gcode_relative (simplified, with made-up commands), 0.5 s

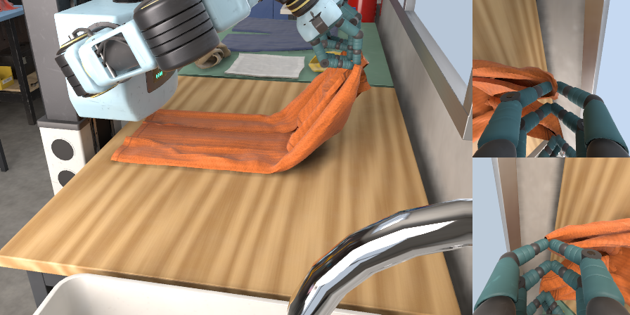R 528 -63 1075, 64 12 -76, -75 -13 -65, 0, tips 19 -10 129, 19 4 127, -19 5 127, -19 -5 127. L 529 67 1075, 64 -11 -76, 75 -13 65, 0, tips 19 11 129, 19 -6 127, -19 -5 127, -19 5 127. Base. Camera 498 -976 1335, -19 86 -47, 98 21 -1

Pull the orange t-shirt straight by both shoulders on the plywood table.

T1 G91 G1 X41.8 Y-14.6 Z-48.4 A-0.8 B3.6 C-2.9 S0.0
T2 G91 G1 X41.8 Y13.5 Z-48.3 A0.4 B3.5 C3.0 S0.0
